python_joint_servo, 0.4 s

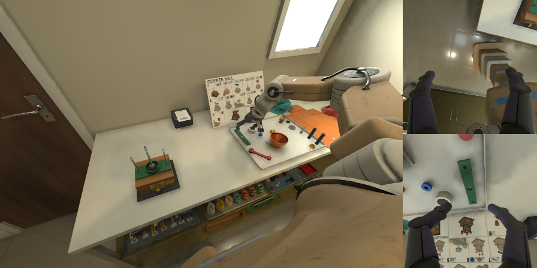R joints 103 73 -121 82 -50 -8 36, 438 -605 93, 37 -18 -91, 46 89 1, 66, tips 0 -42 146, 0 41 147. L joints 170 22 -143 100 -76 65 -129, 317 297 438, 0 0 -100, 0 -100 0, 126, tips 0 75 146, 0 -74 147. Torso joints 517. Base. Head -36 42. Camera 87 -51 594, 60 -43 -67, -58 -81 0
right.servo_j([1.793, 1.272, -2.118, 1.426, -0.879, -0.137, 0.635])
right.gripper.move(0.066)
right.move_thumb(0.000, -0.042, 0.146)
right.move_index(0.000, 0.041, 0.147)
left.servo_j([2.963, 0.379, -2.499, 1.749, -1.326, 1.137, -2.255])
left.gripper.move(0.126)
left.move_thumb(0.000, 0.075, 0.146)
left.move_index(0.000, -0.074, 0.147)
torso.move(0.517)
base.move(0.000, 0.000, 0.000)
head.move(-0.623, 0.729)

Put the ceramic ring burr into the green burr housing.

right.servo_j([1.649, 1.108, -2.135, 0.836, -0.788, 0.204, 0.424])
right.move_index(0.000, 0.042, 0.147)
left.servo_j([2.964, 0.380, -2.500, 1.750, -1.327, 1.137, -2.256])
